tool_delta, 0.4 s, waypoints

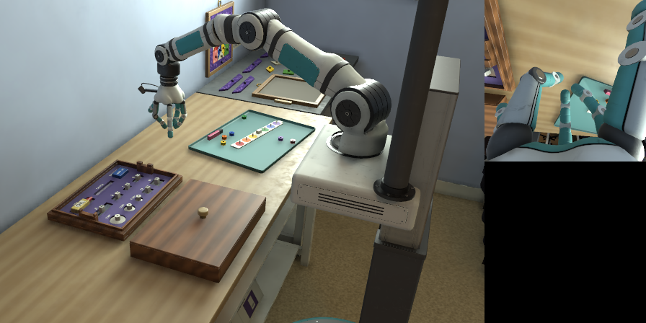R -223 746 1634, 0 100 0, 90 0 43, 22, tips 0 -19 146, 112 -36 129, 11 15 146, -11 15 146, -112 -36 129. Base. Camera 866, 2 48 88, 100 -4 0

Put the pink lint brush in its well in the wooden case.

R527572517500500416498t500500501i501500500m500499500r500500500l499500499 B500500500
